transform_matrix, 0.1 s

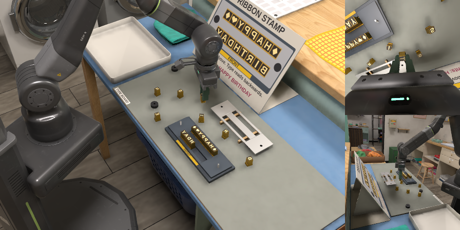R 441 -353 92, 0 0 -100, 68 73 0, 15. Base. Camera -471 -849 1072, 57 39 -72, 56 -83 -1
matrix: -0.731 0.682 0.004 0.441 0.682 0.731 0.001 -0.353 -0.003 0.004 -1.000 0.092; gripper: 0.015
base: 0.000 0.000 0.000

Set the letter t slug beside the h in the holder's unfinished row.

matrix: -0.462 0.887 -0.004 0.390 0.887 0.462 -0.003 -0.376 -0.001 -0.005 -1.000 0.092; gripper: 0.000
